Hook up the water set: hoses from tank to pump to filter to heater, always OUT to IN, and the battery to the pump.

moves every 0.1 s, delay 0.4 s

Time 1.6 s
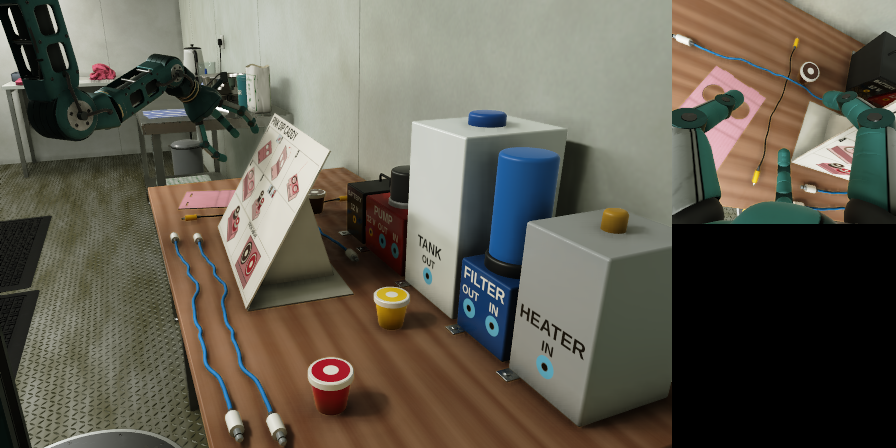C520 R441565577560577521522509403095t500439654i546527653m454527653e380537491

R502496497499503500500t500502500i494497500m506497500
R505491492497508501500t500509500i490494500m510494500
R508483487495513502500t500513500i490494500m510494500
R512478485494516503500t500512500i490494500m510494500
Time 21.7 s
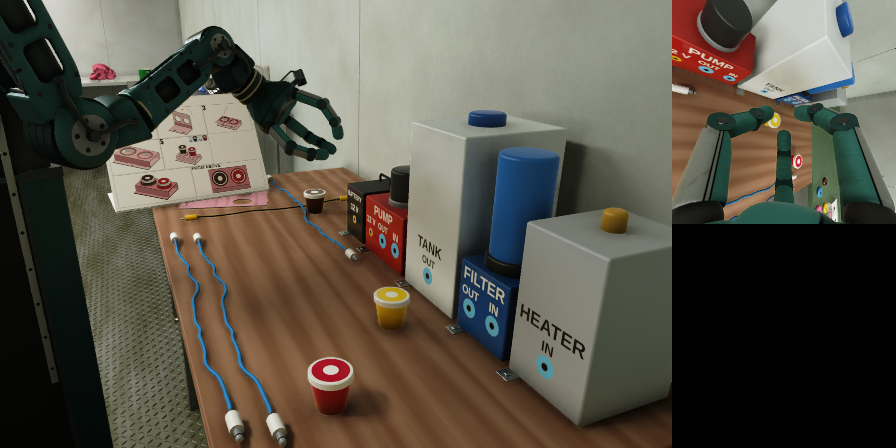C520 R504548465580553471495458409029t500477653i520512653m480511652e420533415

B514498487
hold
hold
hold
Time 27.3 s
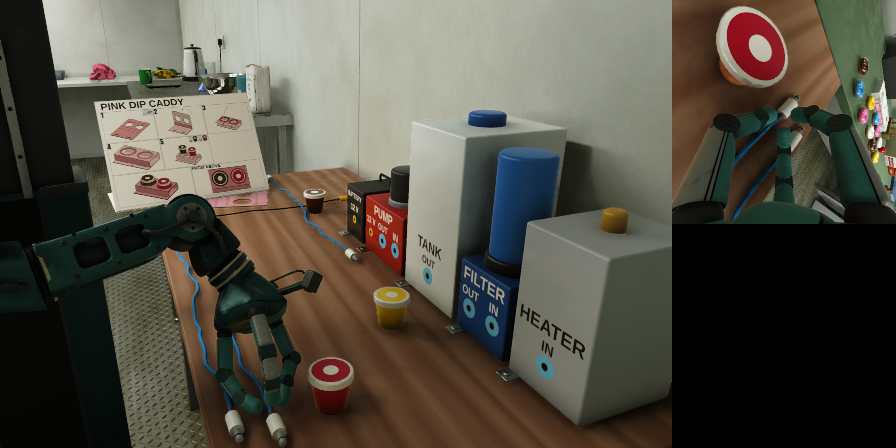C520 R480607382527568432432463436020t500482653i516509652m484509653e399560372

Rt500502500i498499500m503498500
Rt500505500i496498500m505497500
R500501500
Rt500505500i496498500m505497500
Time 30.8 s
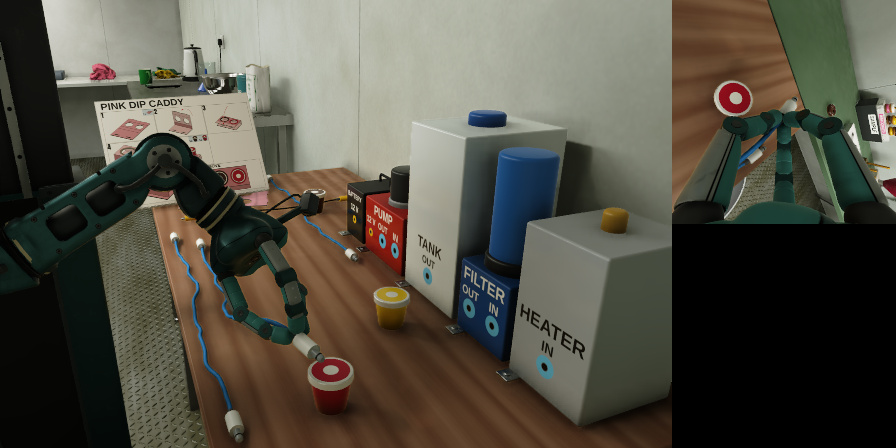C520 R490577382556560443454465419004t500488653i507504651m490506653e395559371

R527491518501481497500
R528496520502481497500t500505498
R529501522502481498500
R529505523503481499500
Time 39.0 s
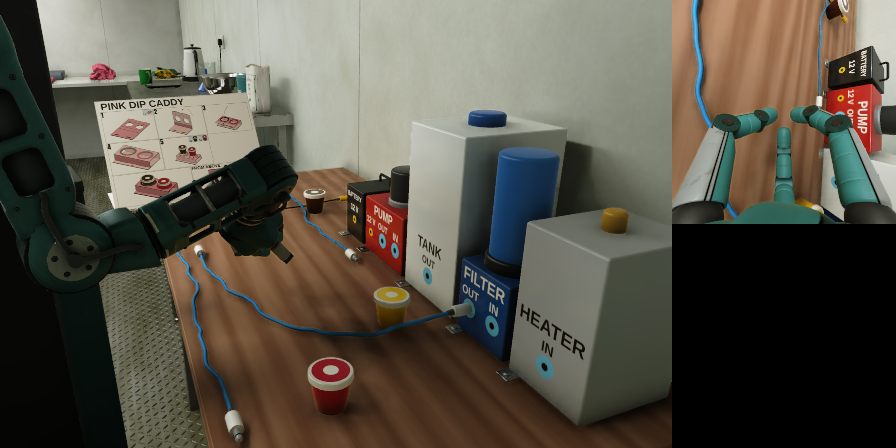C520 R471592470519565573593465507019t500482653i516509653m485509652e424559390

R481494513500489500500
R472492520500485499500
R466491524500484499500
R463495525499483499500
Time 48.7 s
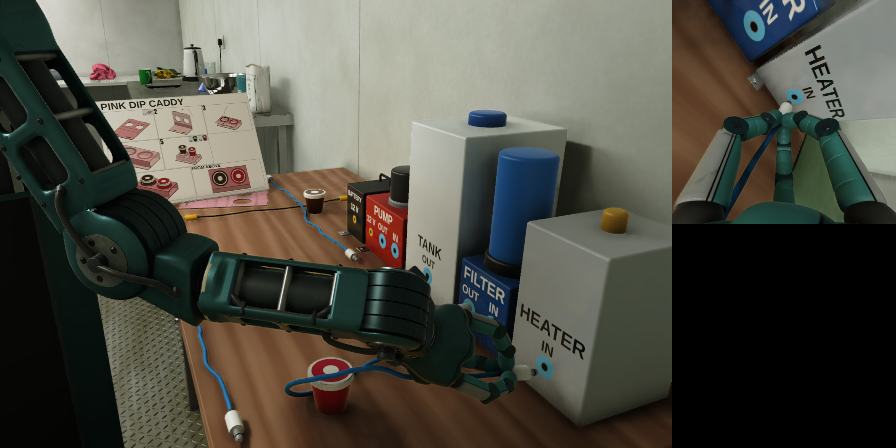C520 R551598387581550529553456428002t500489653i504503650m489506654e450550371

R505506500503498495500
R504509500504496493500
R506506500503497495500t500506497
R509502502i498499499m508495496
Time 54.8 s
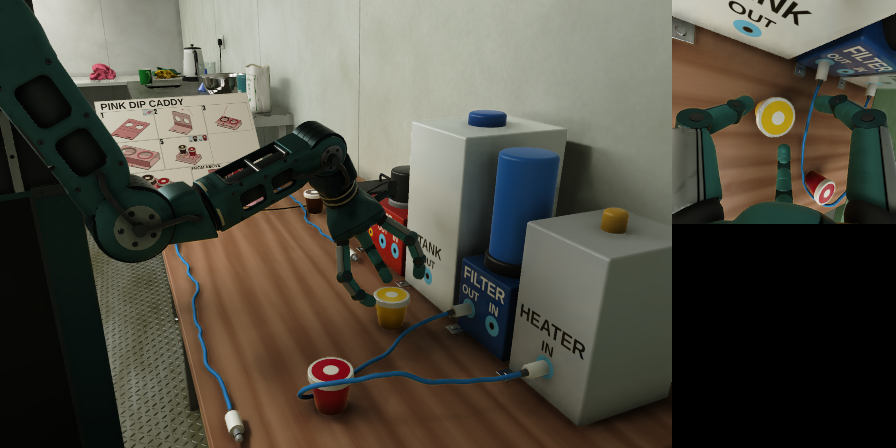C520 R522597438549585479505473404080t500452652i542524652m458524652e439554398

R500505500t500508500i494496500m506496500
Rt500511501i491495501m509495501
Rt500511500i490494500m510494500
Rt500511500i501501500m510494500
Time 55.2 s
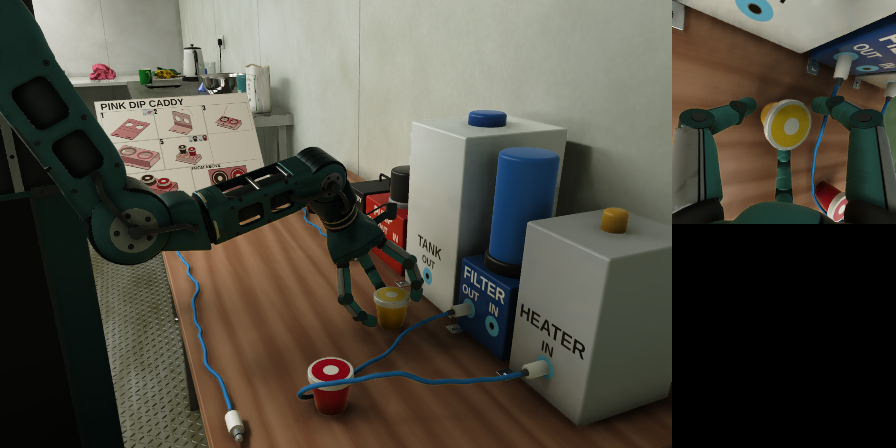C520 R522605438549585479505473404068t500457652i537521652m464521652e438554397

Rt500500499i498499499m501500500
Rt500502498i493496497m503498498
Rt500505497i488493496m508496496
Rt500507498i491495497
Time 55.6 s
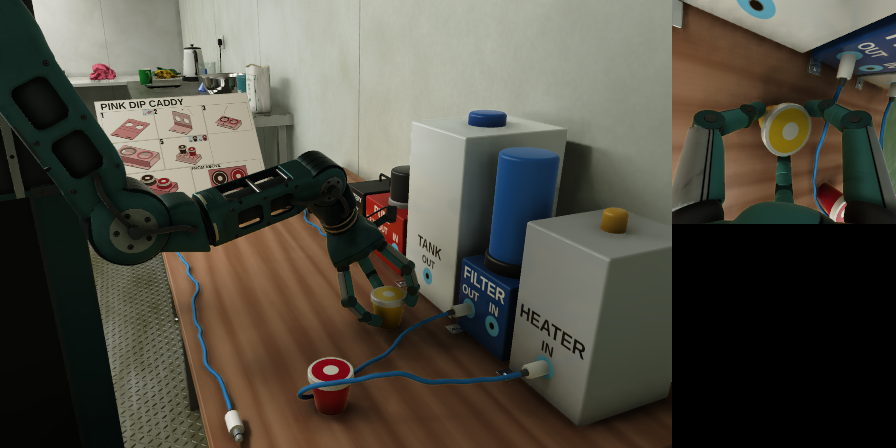C520 R522605438549585479505473404050t500468653i531518653m472516653e438554397

Rt500508498i491495498m509494497
Rt500508498
Rm509494497
Rm509494497
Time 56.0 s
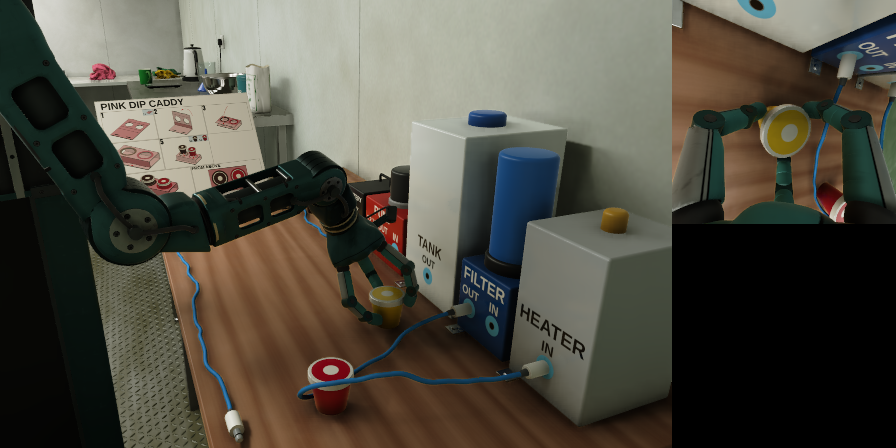C520 R522605438549585479505473404048t500468651i528516651m473516651e438554397

Rm508494497
Rm508494497
R500497499m508493497
R500494497m508493497
R500495495m508493497
R501498493m508493497
R501499491m508493497
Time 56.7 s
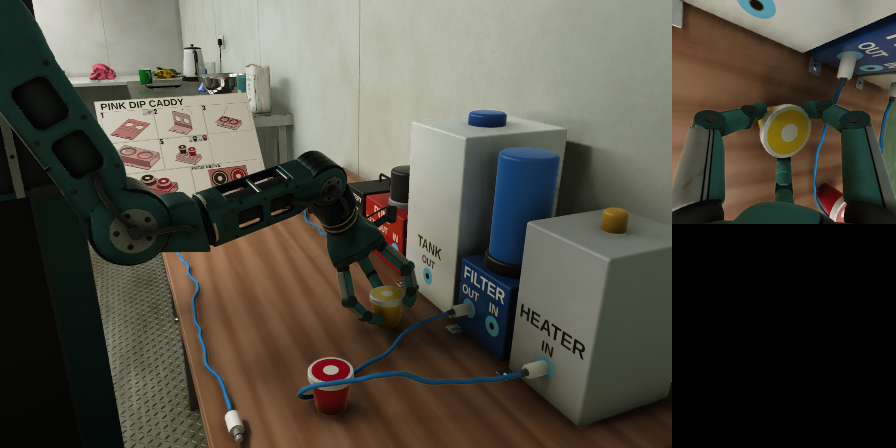C520 R522605438549585479505473404047t500468652i528516652m473516651e438554397

R501499490m508492497
R501501491m508492497
R501502492500501500500m507492497
R500504494m507492497
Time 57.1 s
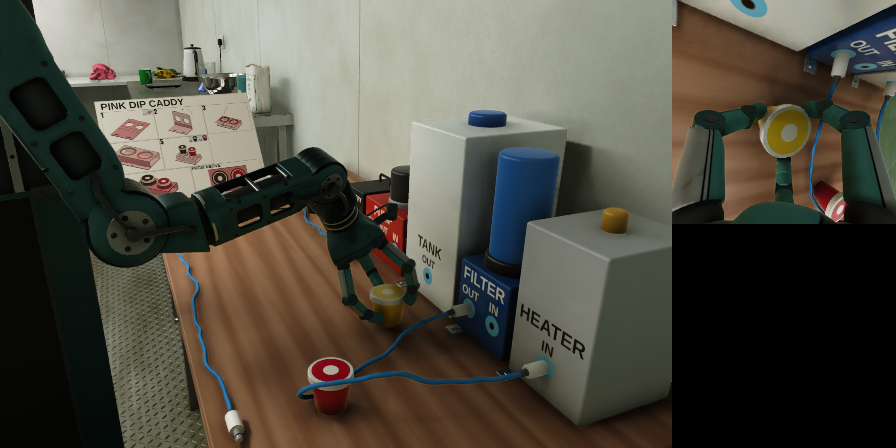C520 R522603435549585479505474404047t500468652i528516652m473516651e438554396

R500505496m507492497
Ri492495498m507492497
R500501500m507491497
Rm507491497
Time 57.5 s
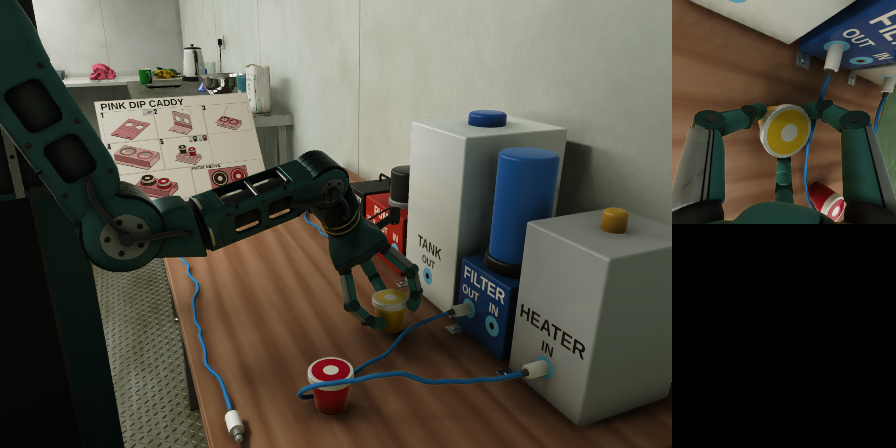C520 R522604431549585479504474404047t500468652i528516652m473516652e437555394

Rt500508498m507491497
R500501500t500506499i494496498m505493498
Rt500502499i498499499m502498499
Rt500499500i501500500m499500500
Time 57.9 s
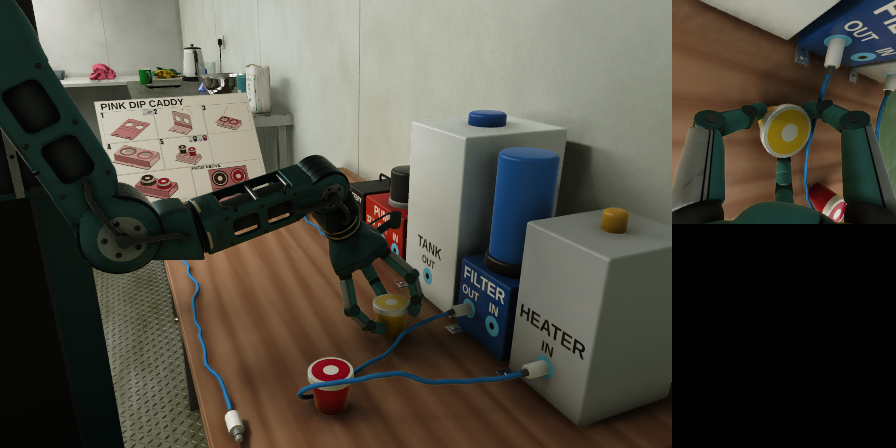C520 R522605431549585479504474404047t500469652i529516652m473516651e437555394

Rt500498500m499501500
Rt500498500i501501500m498501500
Rt500498500i502501500m498501500
Rt500494500i505503500m495503500
Rt500491500i508505500m492505500
Rt500492500
Rt500495501m495503501
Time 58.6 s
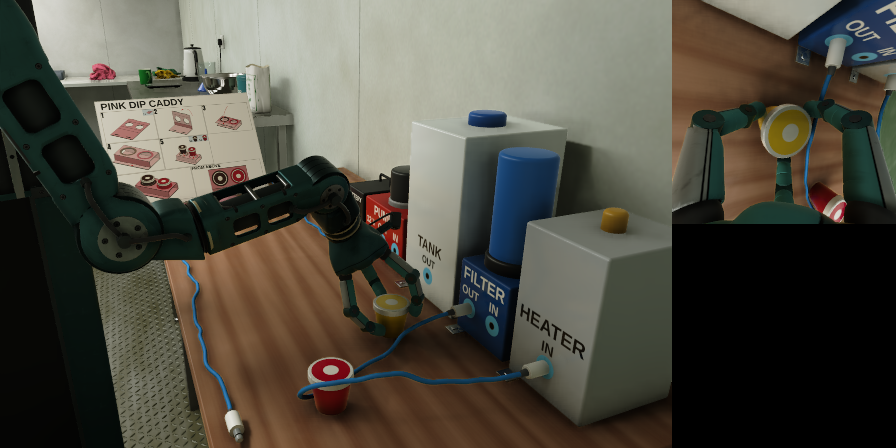C520 R522606431549585479504474404052t500466652i531518652m471517652e437555394

hold
Rt500499500
Rt500499500
hold
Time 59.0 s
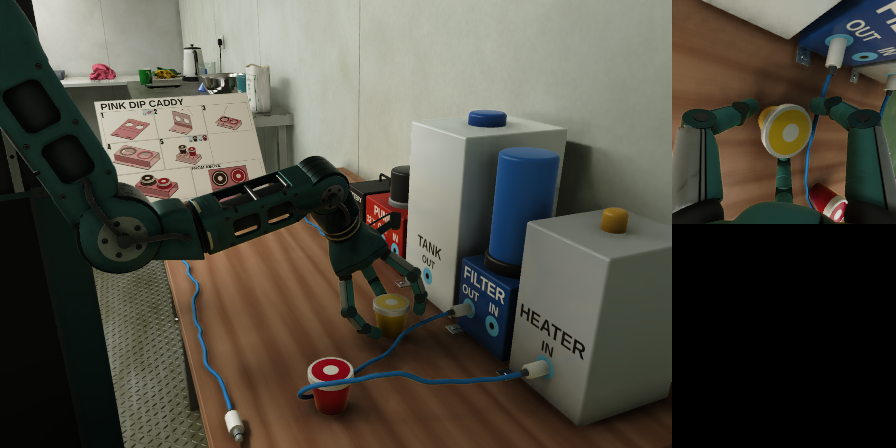C520 R522606431549585479504474404071t500456653i538522652m462522652e437555394

hold
R500499500
R500497500
R500492500
R500486500
R500477500
R499470499500501500500t500503500i498499500m503498500
R495472496499507498500t500509500i493496500m508496500
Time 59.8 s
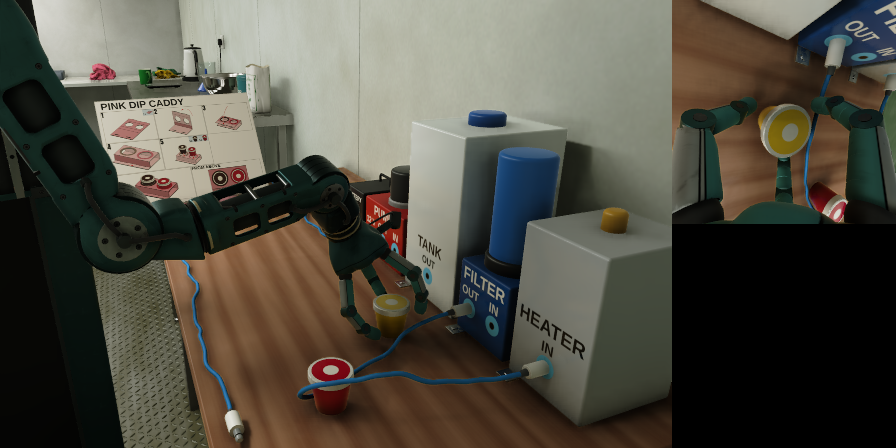C520 R522605431549585479504474404072t500456653i538522652m462522653e437555394

R489478491498513496500t500512500i490494500m511494500
R480485484498516495500t500512500i490494500m511494500
R473490477498517494500t500512500i490494500m511494500
R467495471498516494500t500512500i490494500m511494500
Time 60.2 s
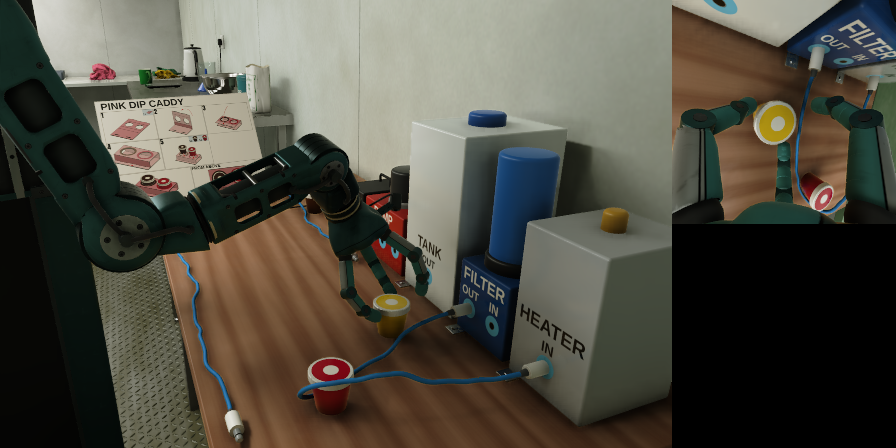C520 R522594430549584478502474404070t500457653i538522652m463521653e437555395

R464498468498516495500t500511500i490494500m510494500
R463500467497516495500t500506500i491495500m505497500
R464500468497515495500t500504500i496497500m504498500
R466501470498514495500t500503499i498499499m504498498
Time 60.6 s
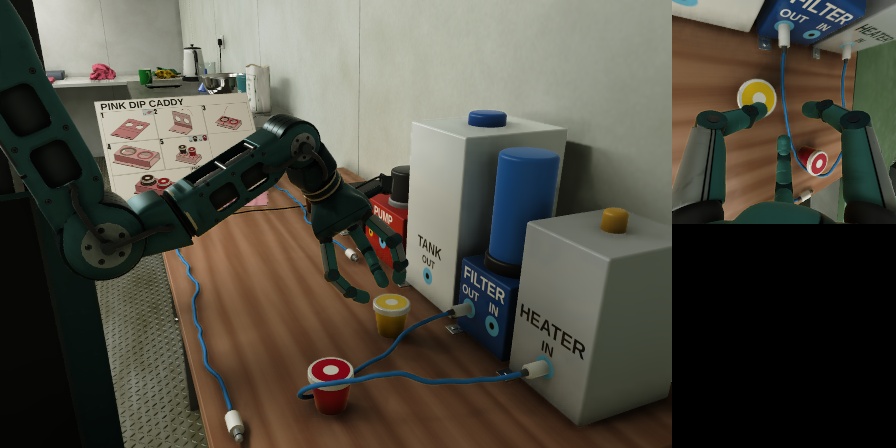C520 R513588422549580464478472407041t500472653i526515652m476514653e426558390

R470500474498514496500t500507497i493496496m509495495
R477500479498512496500t500501500i499499500m501500500
R484499485498510497500t500498501
R491500493
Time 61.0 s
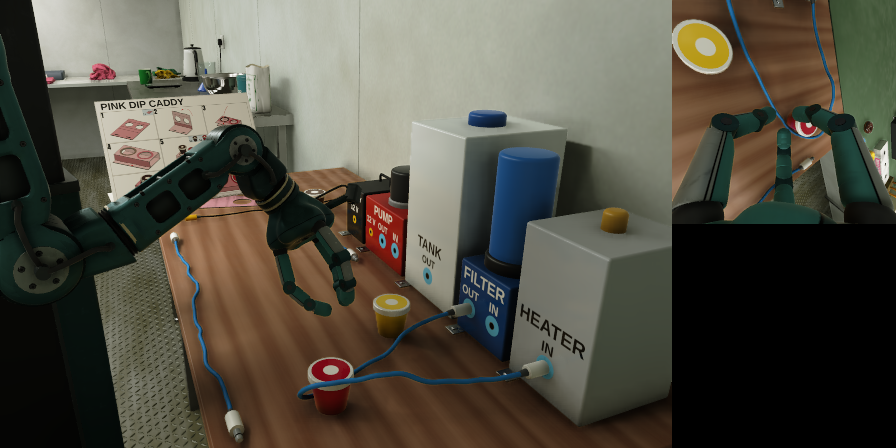C520 R497588408545575452456472415022t500481653i517510653m483510653e412560381

R497500498499502500500m498501501
hold
hold
hold
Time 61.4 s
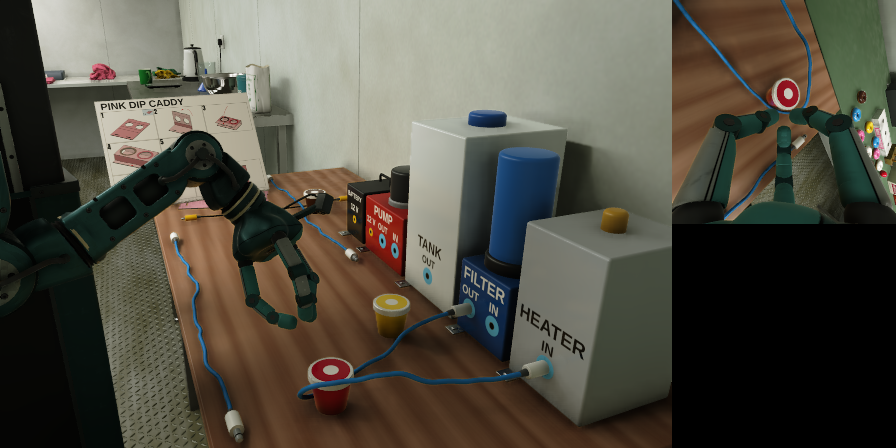C520 R487587400540572443441473424018t500483652i515509652m486508652e407560376

B495500506
B488500517
B479499530
B470499542
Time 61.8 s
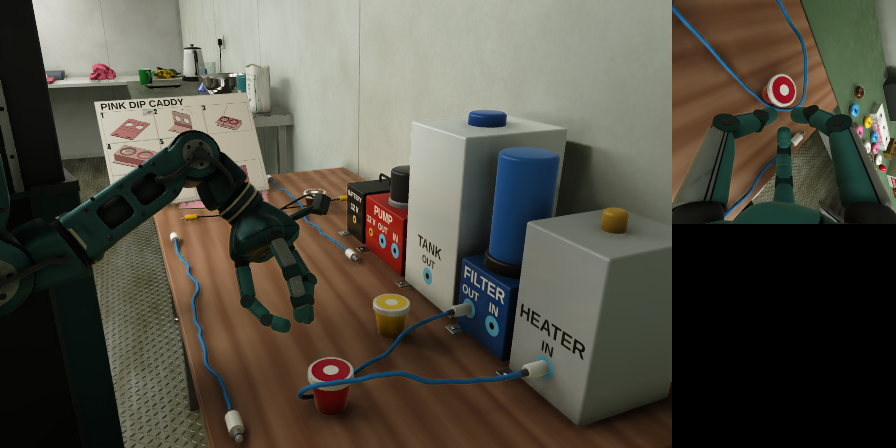C520 R487587399540571442440473425020t500481653i516509652m485509653e407560377

B462498551
R498500503 B456498560
B451497567
B447496573
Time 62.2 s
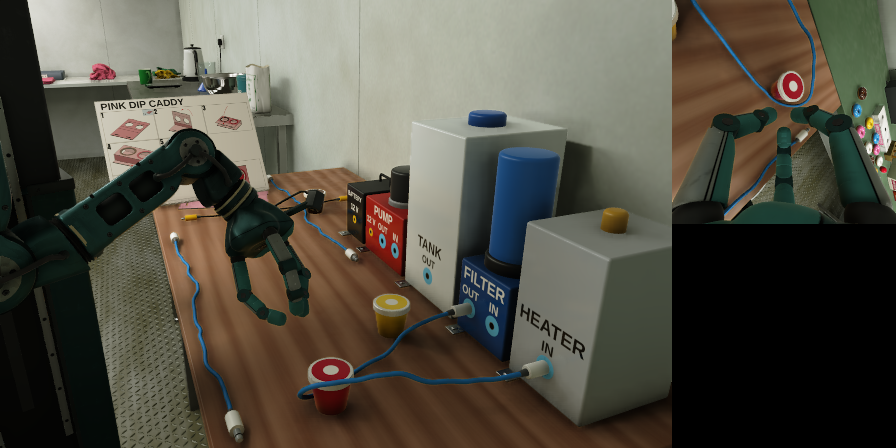C520 R483588409543572445445473421020t500481653i516509652m485509653e403560384

B444496577
R499499500 B443496576
R499499500 B444496576
B446496574
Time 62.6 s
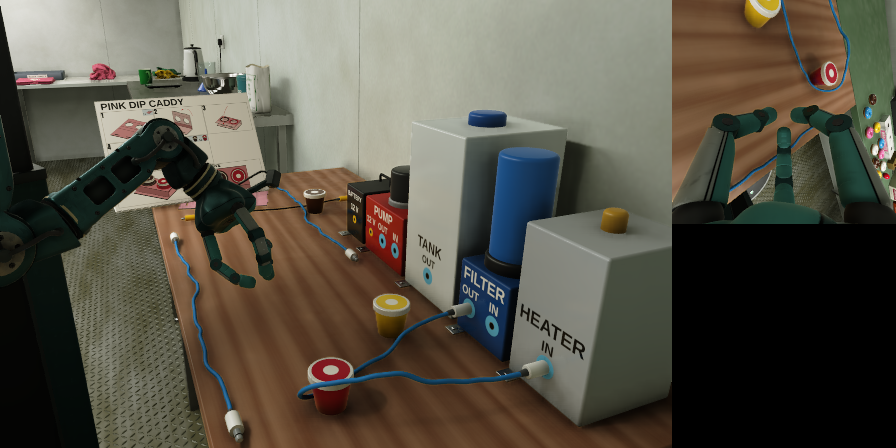C520 R466588440553571454461472412020t500481653i516509652m485509653e392560400

B449496569
B454497562
B460497554
B466498545
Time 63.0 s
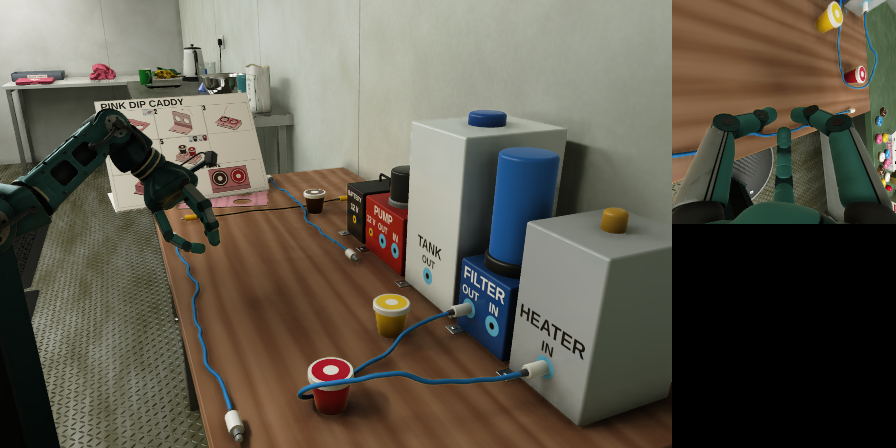C520 R437587473562571467482472406020t500481653i516509652m485509653e374560417

R502500499 B474499534
B483499522
B492499512
R503501498 B501499508
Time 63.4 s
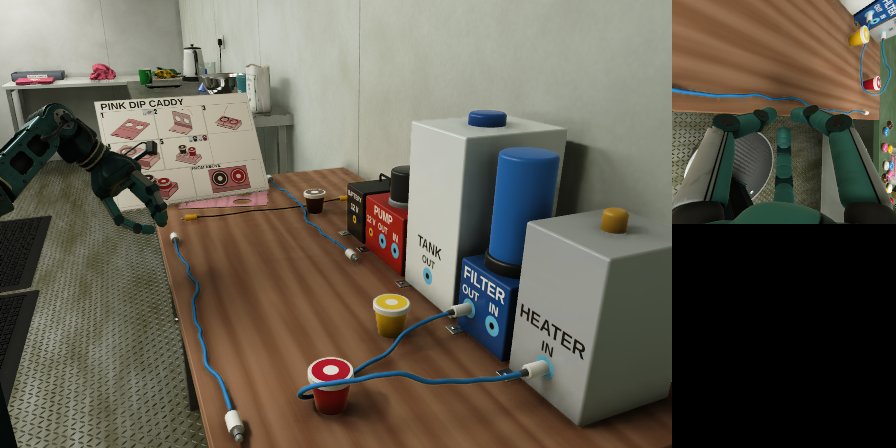C520 R409587493567571480500472404020t500481653i516509652m485509653e359560426

B511499516
B521500532
R502500500 B531501549
R502500501 B539502561
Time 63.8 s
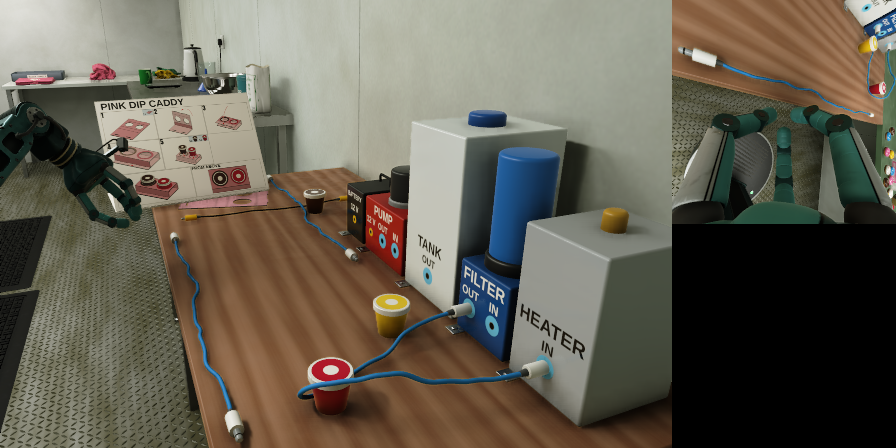C520 R399587498568571483505472404020t500481653i516509652m485509653e355560427

B545502568
R501501501 B549503574
B552504579
B552504580
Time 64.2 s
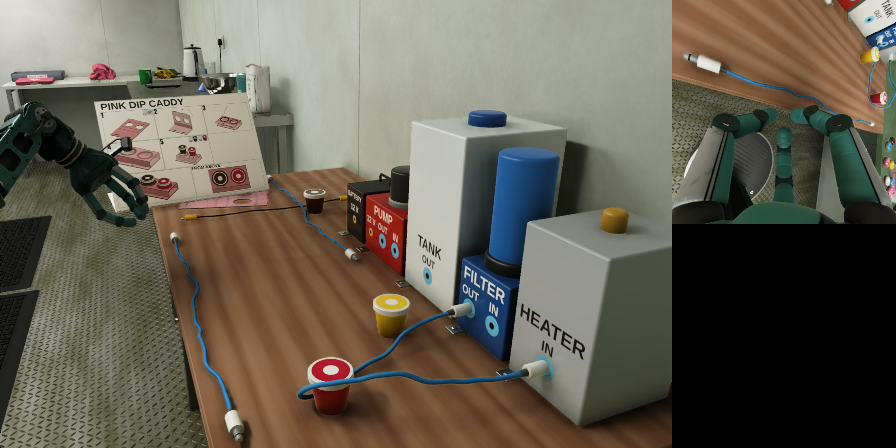C520 R403587501570571490514472405020t500481653i516509652m485509653e368560428

B551504576
B548504571
B543503563
B536503552
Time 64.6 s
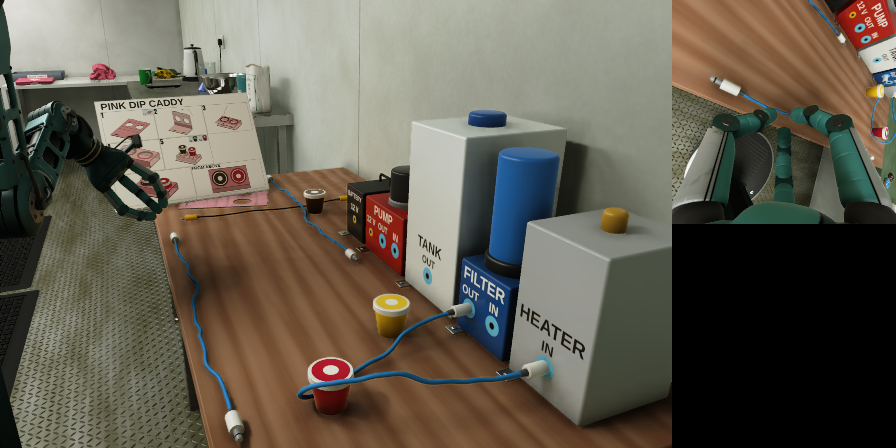C520 R409587512570571505534473410020t500481653i516509652m485509653e391560433

B528502540
B519502526
R499499499 B509501510
hold
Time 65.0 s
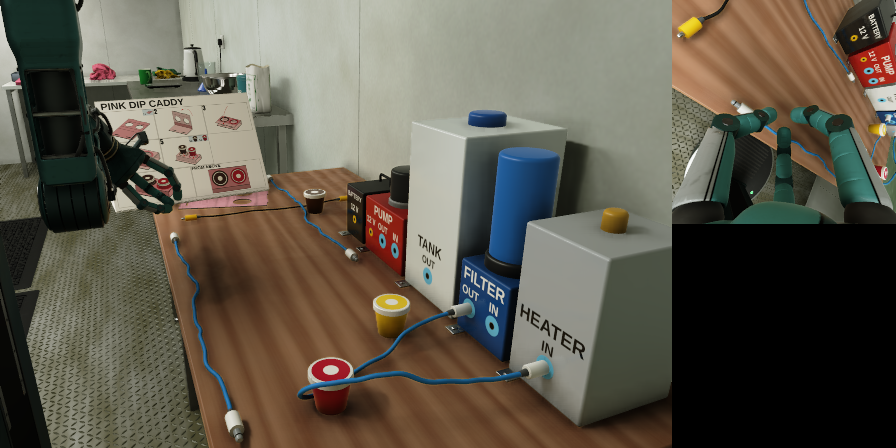C520 R413588523567572519552473419020t500481653i516509652m485509653e409560441

hold
R499500499
hold
hold
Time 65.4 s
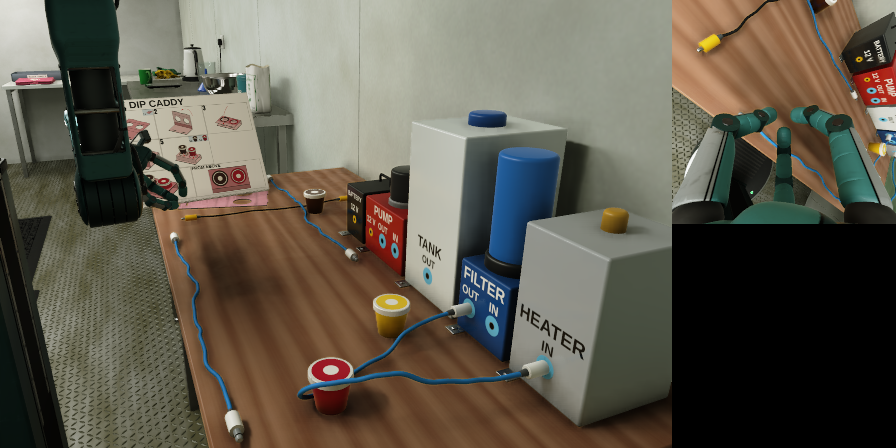C520 R414587527566572523557472423020t500481653i516509652m485509653e414560444

hold
hold
hold
B500500500
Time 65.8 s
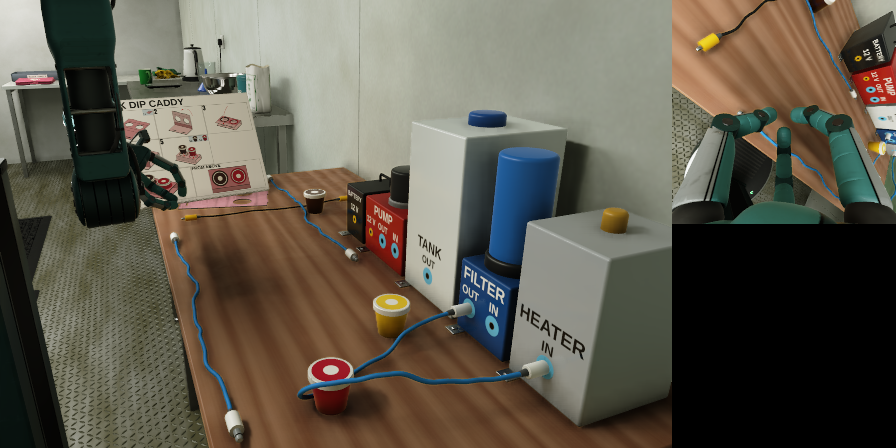C520 R413587527566571523557472422020t500481653i516509652m485509653e414560443

R500499500
Re499507502
Re498512504
Re497515505
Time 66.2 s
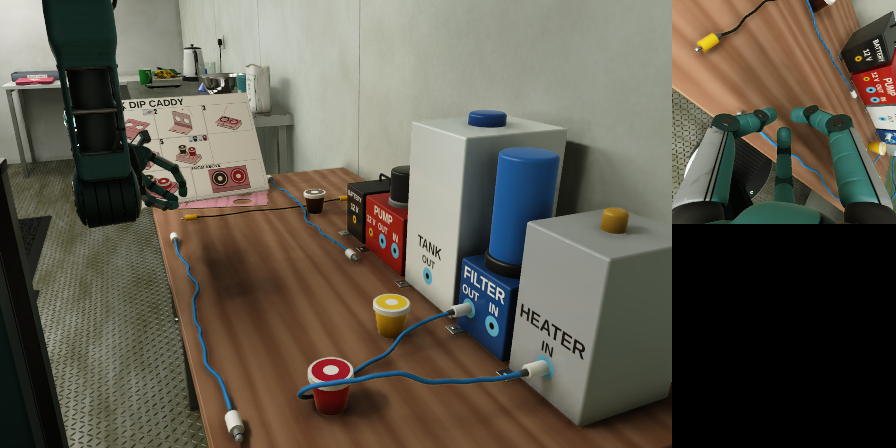C520 R413587527566571523557472422020t500481653i516509652m485509653e414560443

Re497516506
Re496519508
Re495520509
Re495520510
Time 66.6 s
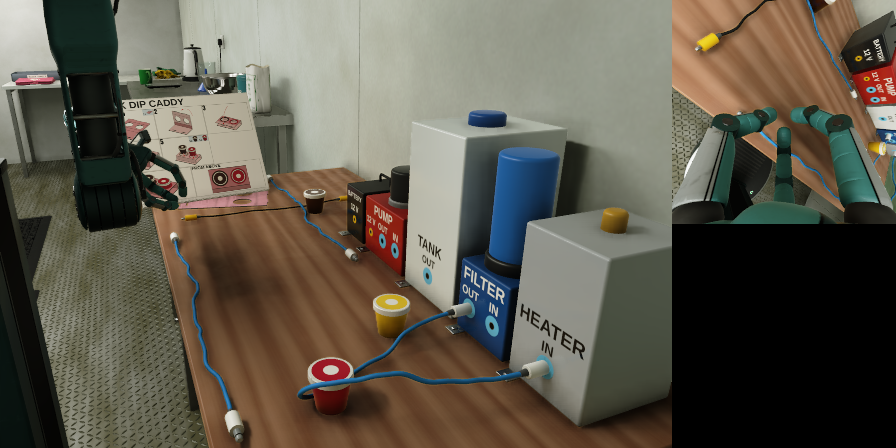C520 R413587527566571523557472423020t500481653i516509652m485509653e413564445

Re494520511
Re494520511
Re494518511
Re495516510
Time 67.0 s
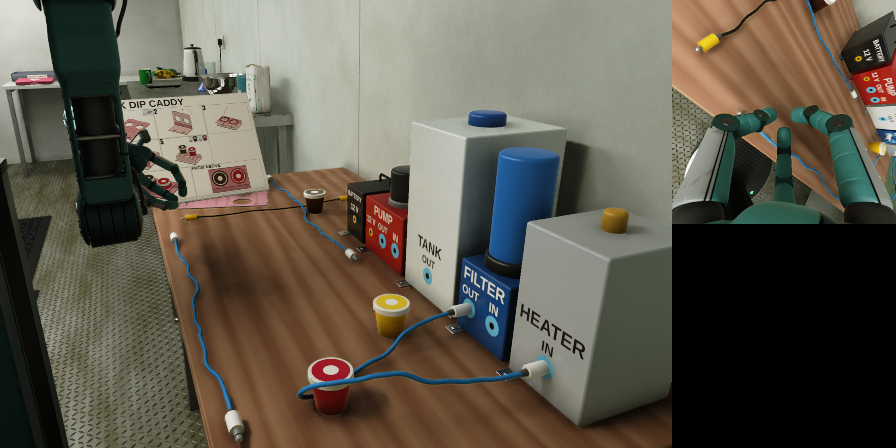C520 R413587527566571523557473423020t500481653i516509652m485509653e412573448

Re495513509
R500501500e496510507
Re498507505
hold
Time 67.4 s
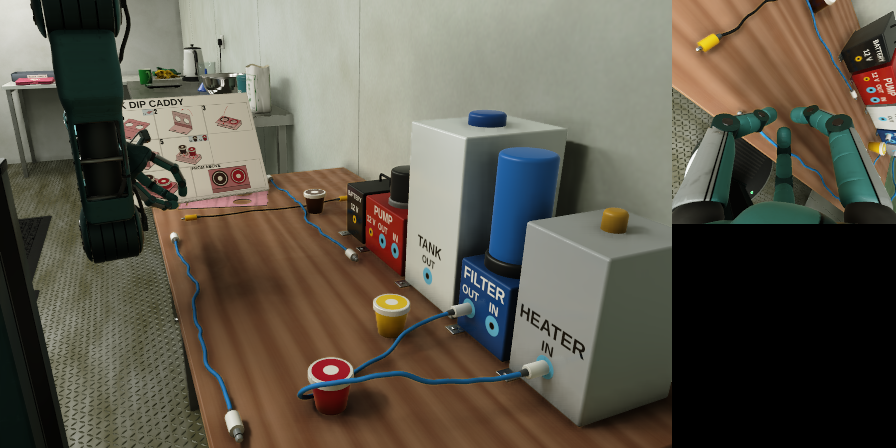C520 R413587527566571523557473423020t500481653i516509652m485509653e409581452

hold
hold
hold
R512501499500506499500
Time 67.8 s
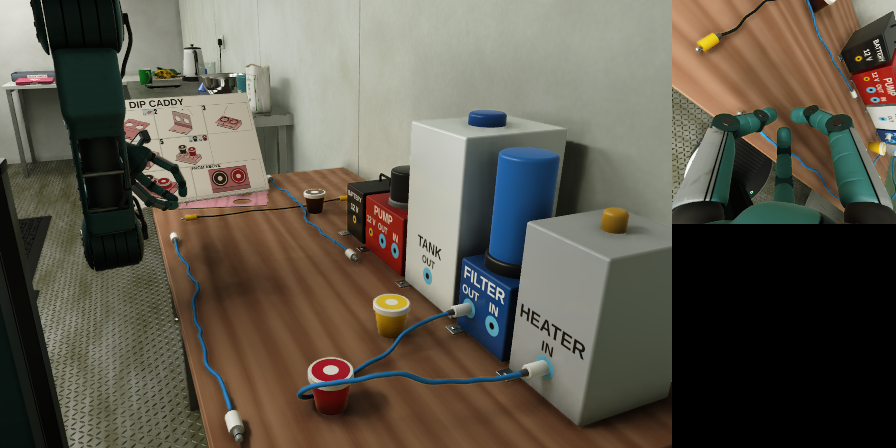C520 R413587527566571523557473423020t500481653i516509652m485509653e408584455

R524502497501511498500
R536502496501515498500
R544501496501518498500
R550499496501519497500
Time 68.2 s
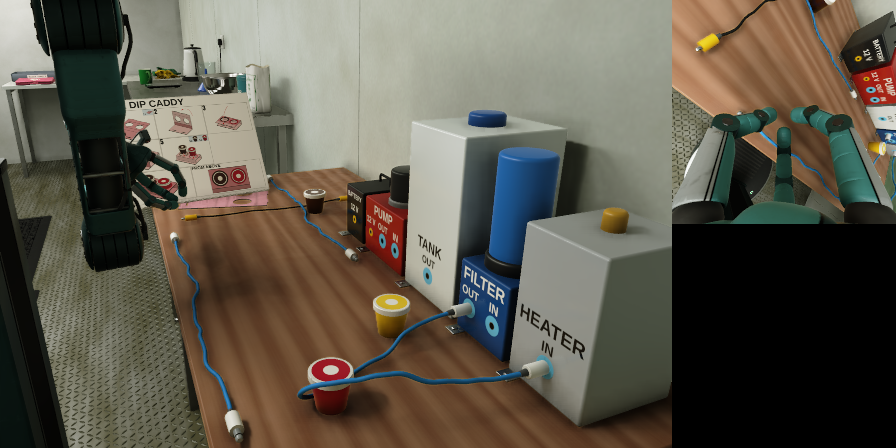C520 R415587526567571521554472421020t500481653i516509652m485509653e408584455

R553499495501518497500
R554501495501517497500
R554502495502517497500
R554504494502516497500
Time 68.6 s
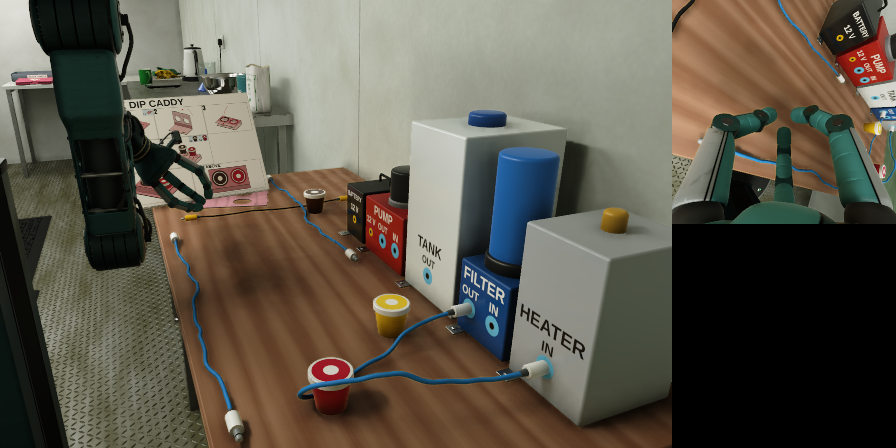C520 R433588524573569504532472409020t500481653i516509652m485509653e410584455

R554507494501516497500
R554510493501516497500
R553512493501516496500
R551515493501517496500
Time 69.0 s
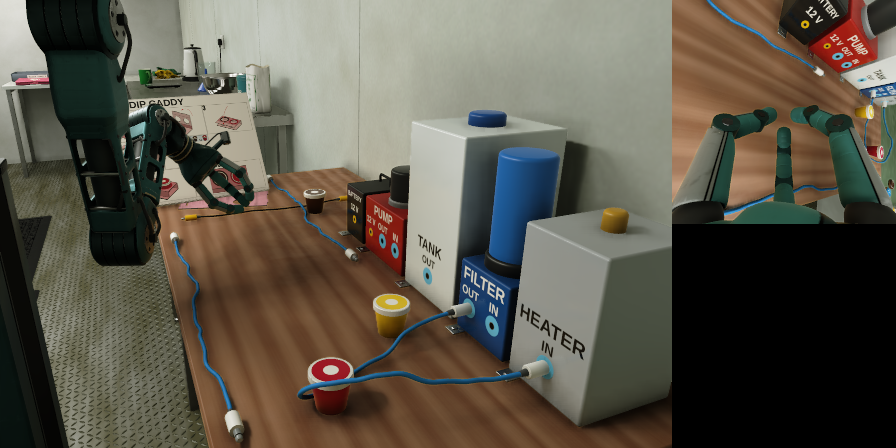C520 R457589521574566487507473404020t500481653i516509652m485509653e412583458

R549517492502517497500
R542517492502516497500
R533517493501515497500
R521514495501513497500
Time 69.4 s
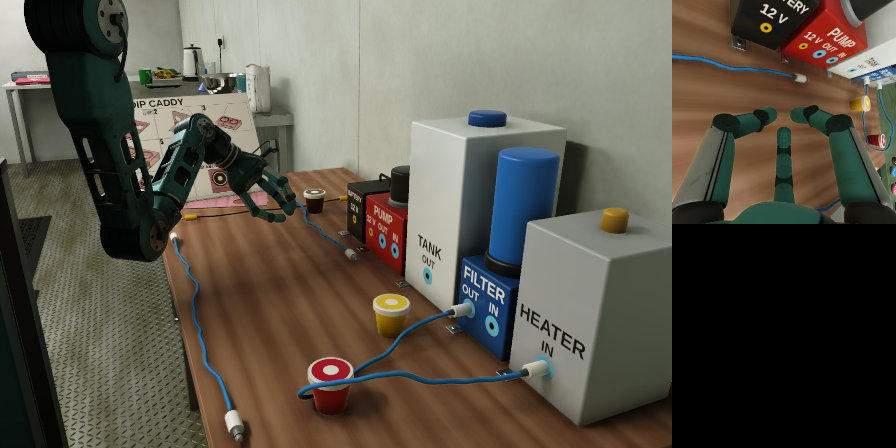C520 R479594517571563469481474405020t500481653i516509652m485509653e417583463

R512510496501510498500
R505506498501506499500
hold
hold
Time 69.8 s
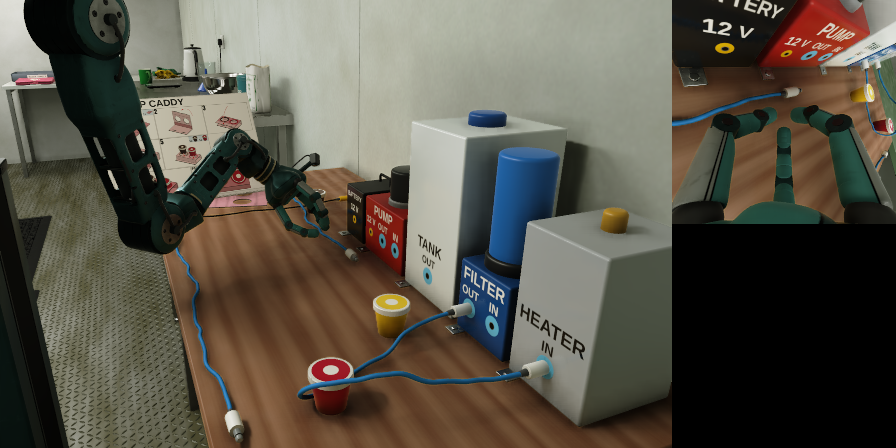C520 R494601513564561454459477412020t500481653i516509652m485509653e422581468

hold
R510498496t500499500i501501500m498501500
R520498492500499500500
R524505491
R522513491500499499500
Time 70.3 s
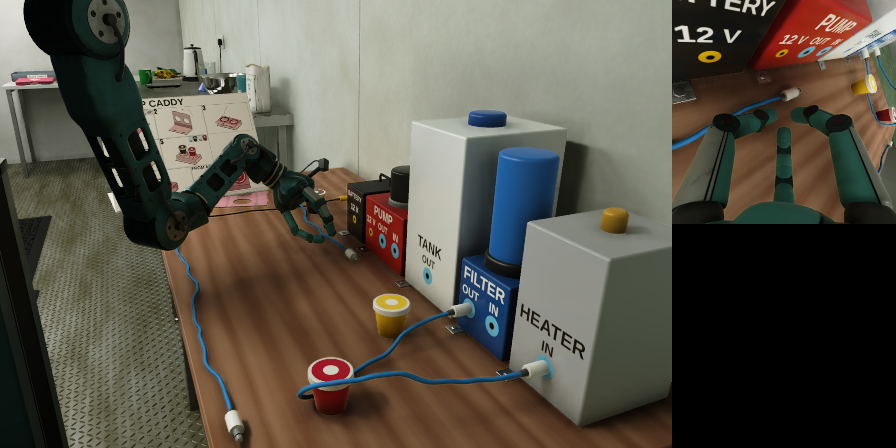C520 R495602513562561451454478414020t500481653i516509652m485509653e423581469

R515515492
R506512493
R502507496
R501504498t500503500i498499500m503498500
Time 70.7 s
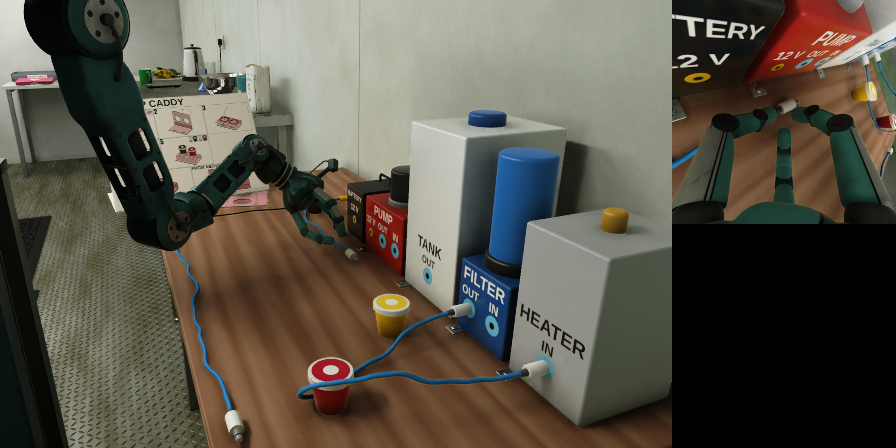C520 R503603510563561451455478414022t500481653i517510652m483510653e425581468

R500503499t500505500i496498500m504498500
R500503499t500505500m504498500
Rt500505500i496498500m504498500
R501502500t500505500i496498500m504498500
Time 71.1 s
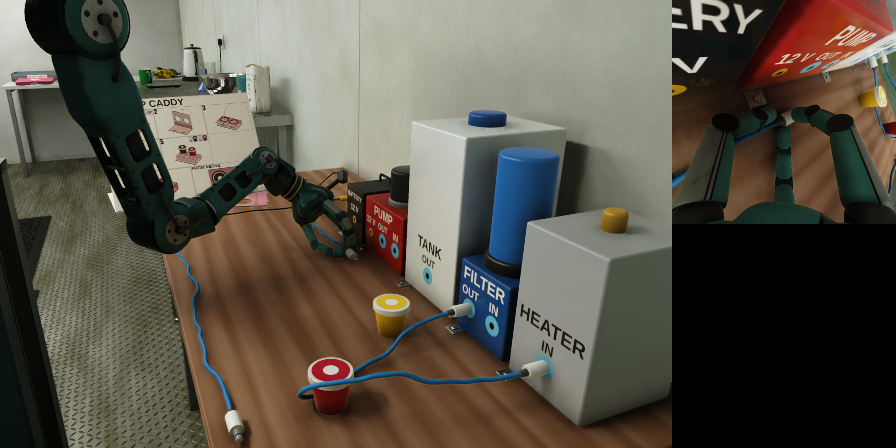C520 R506608507563560452455478413022t500481653i517510652m483510652e425581466

Rt500505500i496498500
R500501500t500501500i496498500m499500500
Ri496497500
Rt500503498i499499499m502499499
